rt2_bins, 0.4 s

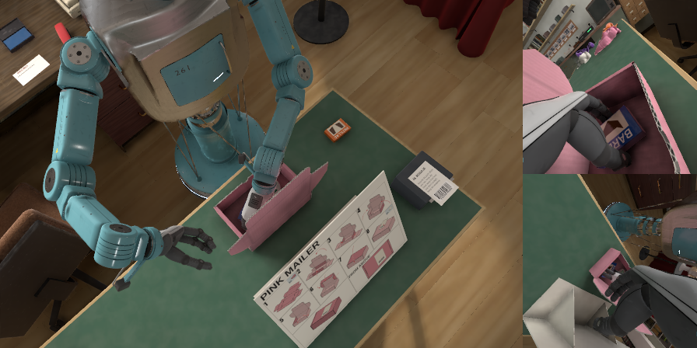R 618 -258 1060, 72 46 -52, -69 36 -63, 42, tips 15 18 125, 21 75 125, 5 75 125. L 536 -98 818, 0 0 -100, -53 85 0, 66, tips 15 -5 125, 21 -86 125, 4 -87 125. Base. Camera 868 -186 1949, -35 15 -92, 57 82 -9

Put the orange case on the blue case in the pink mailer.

0 128 128 128 128 128 128 143 128 128 128 128 128 128 128 128 128 128 128 134 128 128 128 63 128 128 128 128 127 128 128 128 128 128 128 128
